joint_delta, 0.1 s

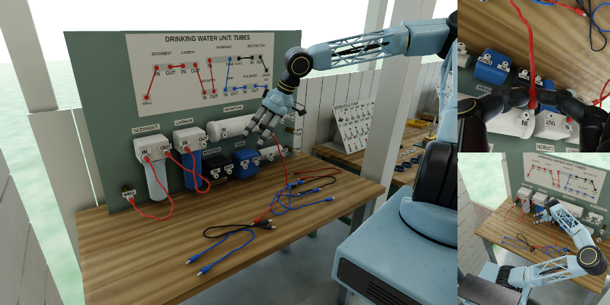R joints 78 59 98 124 -72 59 -60, 641 -74 315, 37 12 -92, -33 94 -1, 8, tips 0 -18 157, 30 125 157, 0 13 159, -30 125 156. Torso joints 535. Base. Camera 8 627 636, 71 -58 -39, -64 -76 -3

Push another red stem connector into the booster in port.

R535467564499525506550492t500515491i500499501m500477485r500501499 B500500500
